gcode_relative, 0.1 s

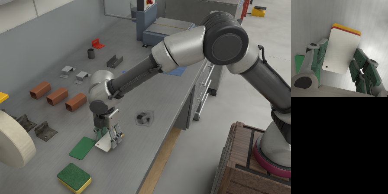R 474 -687 22, 0 -1 -100, 14 99 -1, 59. Camera 1006 -299 730, -72 -32 -62, -41 91 1

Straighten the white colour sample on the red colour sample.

G91 G1 X0.0 Y0.0 Z0.0 A0.0 B0.0 C0.0 S53.6
